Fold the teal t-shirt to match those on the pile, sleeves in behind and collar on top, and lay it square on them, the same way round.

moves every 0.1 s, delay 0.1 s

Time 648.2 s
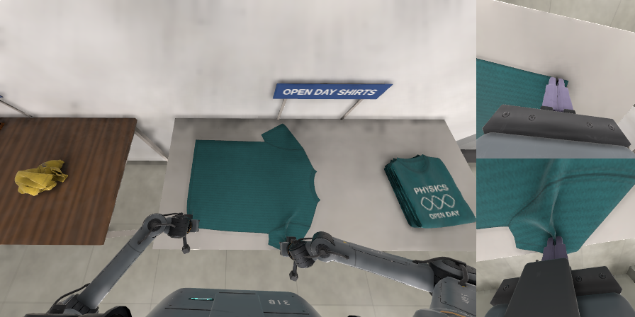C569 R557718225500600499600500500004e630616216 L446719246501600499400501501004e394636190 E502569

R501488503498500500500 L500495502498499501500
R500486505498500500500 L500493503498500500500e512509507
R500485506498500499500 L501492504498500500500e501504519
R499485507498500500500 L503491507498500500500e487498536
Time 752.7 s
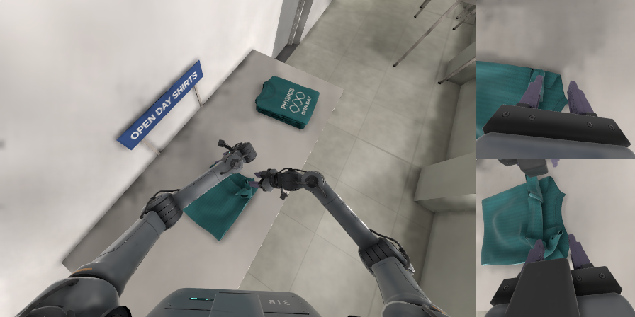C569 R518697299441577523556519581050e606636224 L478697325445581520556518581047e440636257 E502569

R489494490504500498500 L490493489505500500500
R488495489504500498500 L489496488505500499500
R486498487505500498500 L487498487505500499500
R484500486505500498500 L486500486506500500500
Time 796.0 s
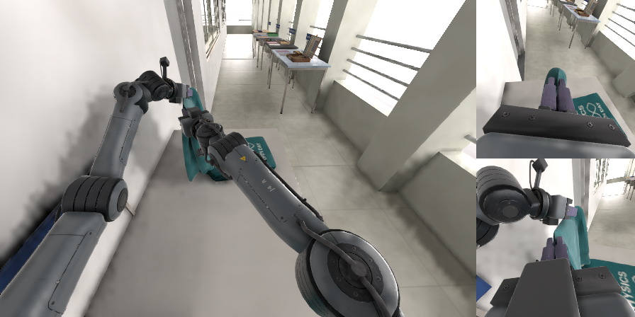C542 R455568386447507585585500553007e536566265 L447568431522542588597500476008e423579303 E518542

R515503502 L515504503501501500500
R518503502500501500500 L517502503
R519503503 L518503502501501500500
R519503503500501500500 L518503502
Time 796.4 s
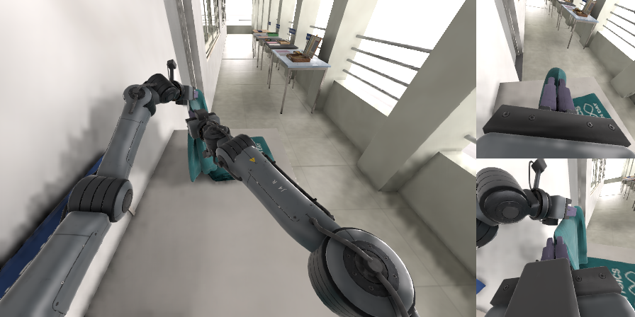C542 R461570387449507586586500551007e543567266 L454569432523541588597500475008e426579304 E518542

R518503502e517499501 L517504503
R517504502500501500500e515497500 L516503503501501500500
R516504502500501500500 L515503502
R515504502500501500500 L515504502
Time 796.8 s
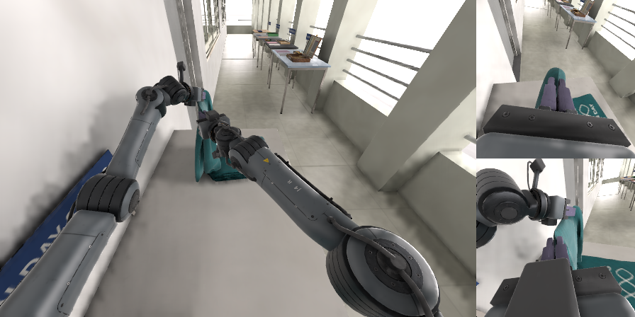C542 R469571388450507587587500550007e549567266 L461571433524540588597500474008e430579304 E518542

R516503502500502500500 L516504502501501500500
R515504502 L515504502
R516504502499501500500 L515505502
R515505501499501500500 L516505502501501499500
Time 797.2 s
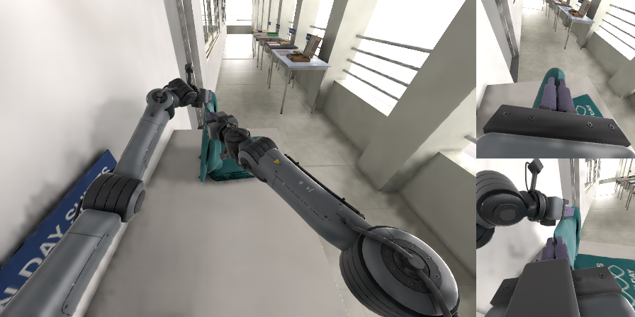C542 R475573389452508587588500548007e553567267 L467572434524540588596500473008e433579304 E518542

R515505502 L515505502
R515506502500501499500 L515506502
R515506501500502499500 L515506502501500500500
R515507502499502500500 L515507502
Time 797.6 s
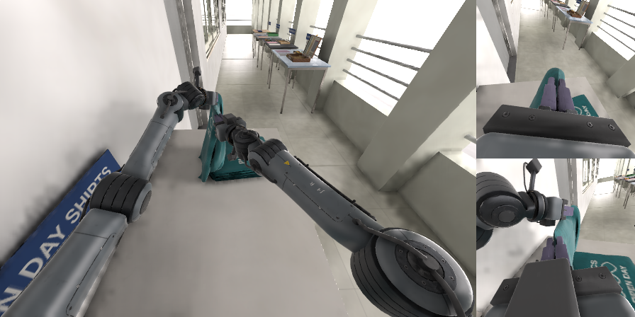C542 R483575390454509588589500547007e560569266 L475575435525539589596500473008e438578304 E518542

R515509502499502500500 L515509502501500500500
R515510501 L515510502
R513510501500501500500 L513509502501500500500
R509506501 L508505501
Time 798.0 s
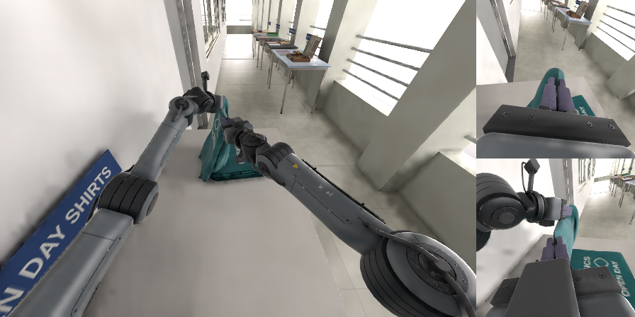C542 R489579390456510589589500545007e563570266 L481579436525538589596500473008e441579304 E518542

hold
hold
hold
hold
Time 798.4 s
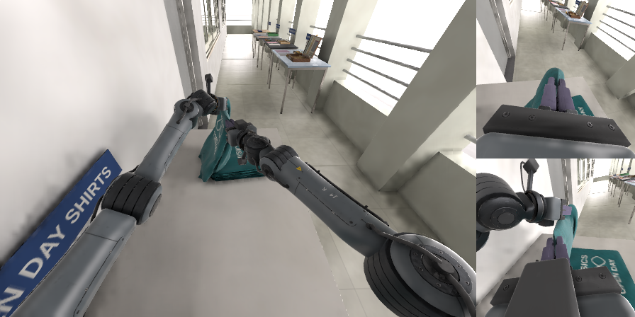C542 R491581391456510589590500544007e564571266 L483580436525538589596500473008e443579303 E518542

hold
hold
R500499500
Re499495501
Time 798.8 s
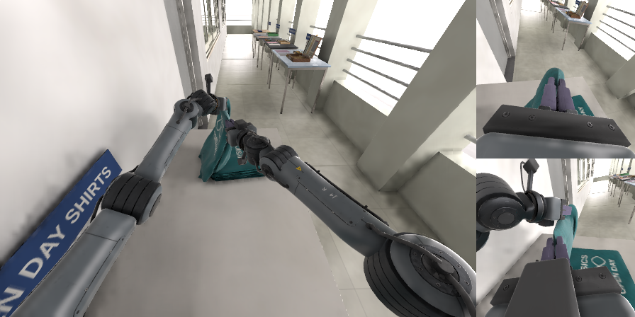C542 R491581391456510589590500544007e564571266 L483580436525538589596500473008e443579303 E518542

hold
hold
hold
hold
hold
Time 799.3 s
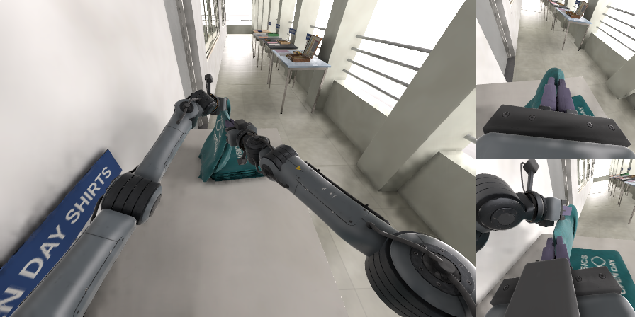C542 R491581391456510589590500544007e564570266 L483580436525538589596500473008e442579304 E518542

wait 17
B501495500
B506483500
L503501500 B510472500
B511468500
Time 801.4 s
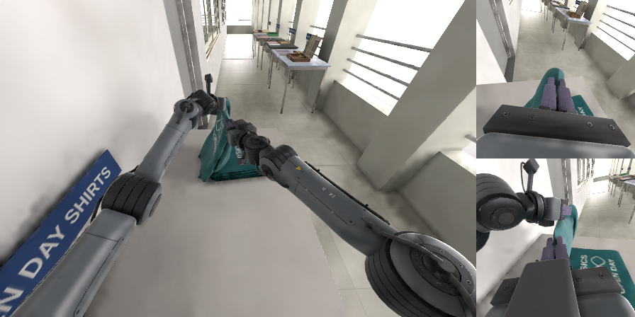C542 R490581391456510589590501544007e567570266 L483580436525538589596501473008e445579304 E518542

B509475500
R498500499500500500500 B504489500
hold
hold
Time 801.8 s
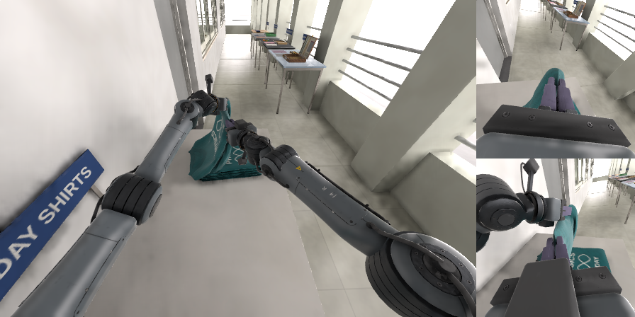C542 R491581391456510589590500544007e563570266 L484581436525537589596500473008e442579303 E518542

hold
hold
hold
hold
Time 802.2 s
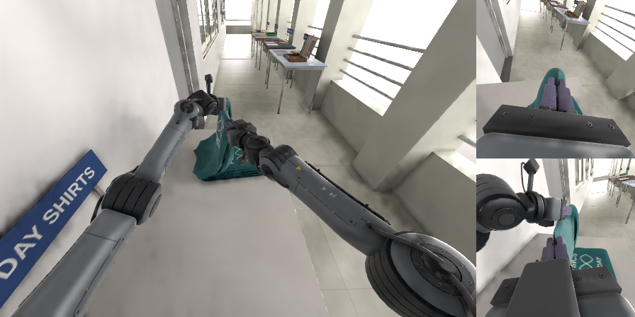C542 R491581391456510589590500544007e564570266 L483581436525538589596500473008e442579303 E518542

R499500500 L499500500
hold
hold
hold
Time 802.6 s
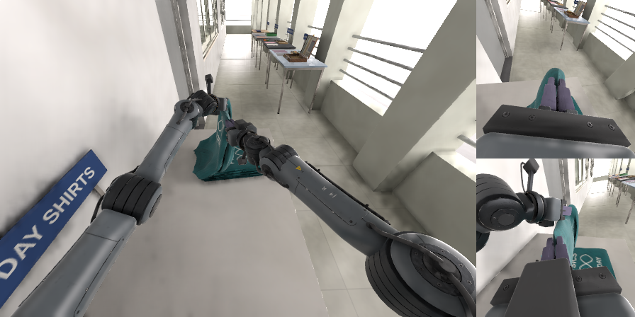C542 R491581391456510589590500544007e564570266 L483581436525538589596500473008e443579303 E518542

hold
hold
hold
hold
hold
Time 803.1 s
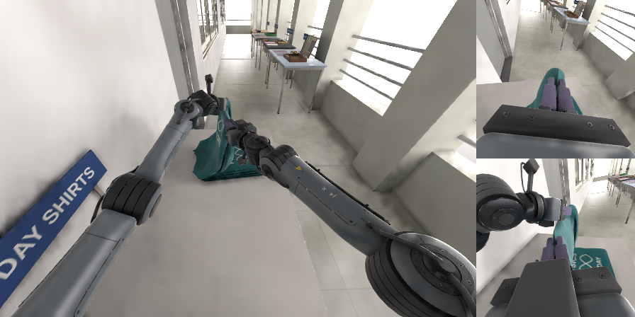C542 R491581391456510589590500544007e564570266 L483581436525538589596500473008e443579303 E518542

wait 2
R500500500
R500504500e500504500 L500504500e500504500
R500512500e500512500 L500512500e500512500
R500520499e500519500 L500521500e500519500
R500525499e501523500 L500525500e500523500
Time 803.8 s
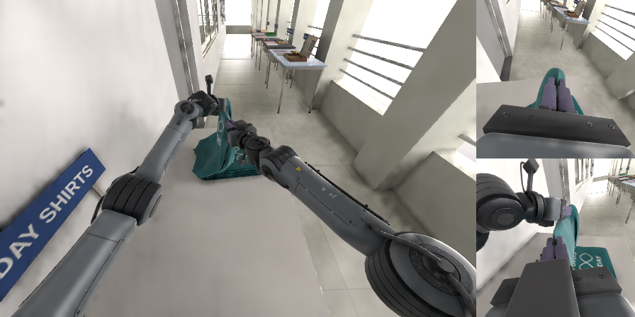C542 R491581391456510589590500544007e564570266 L483581436525538589596500473008e442580303 E518542

R500522500e500522500 L500522500e500521500
R500518500e500519500 L500519500e499518501
R500518500e501519500 L499519501e499519501
R501520500e500521500 L499520501e501521500
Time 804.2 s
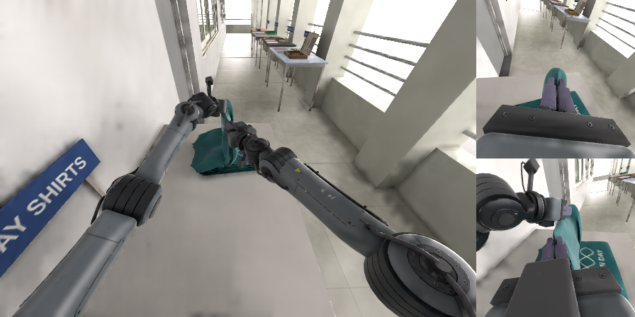C542 R491582391456510589590500544007e564571266 L483582436525537589596500473008e442580303 E518542

R500517500e500519500 L501518500e502519500
R500509500e500512500 L501510500e501512500
R500502500
hold
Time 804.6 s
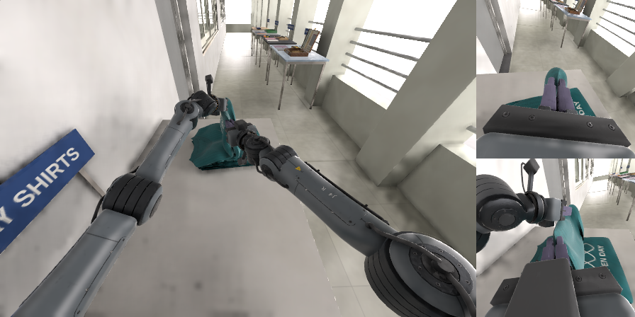C542 R491581391456510589590500544007e564570266 L483581436525538589596500473008e443579304 E518542

L500500500
hold
hold
hold
